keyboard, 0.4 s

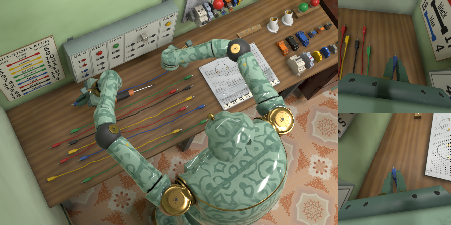R 241 1756 920, 40 74 55, 82 -1 -58, 11. L -214 1729 651, -65 74 -17, -25 0 97, 11. Base. Camera 2606, 9 94 34, 100 -10 0

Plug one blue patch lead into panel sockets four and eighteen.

R> a9 r30 s8 q13 x11 L> d11 r13 w9 i1 e16 x11
